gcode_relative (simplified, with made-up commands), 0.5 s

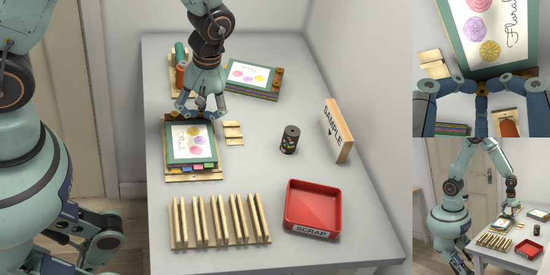R 346 91 842, -1 0 -100, -72 70 1, 14, tips 0 -15 132, 15 7 132, -12 7 133. Base. Camera 199 -667 1558, 15 68 -72, 99 -14 7

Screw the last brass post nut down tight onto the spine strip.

G91 G1 X-1.3 Y-2.1 Z-0.3 A-0.6 B-0.2 C-62.9 S0.0
